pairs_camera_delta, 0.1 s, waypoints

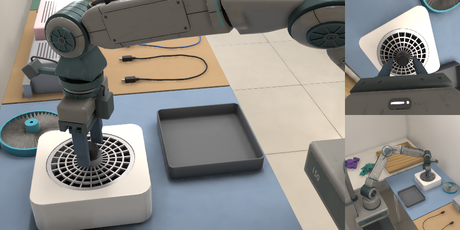R -145 58 776, -1 82 57, 19 -56 81, 56. Camera 1392, 0 -82 -57

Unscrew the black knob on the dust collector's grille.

position x=+0 y=-1 z=+0 grip=-40
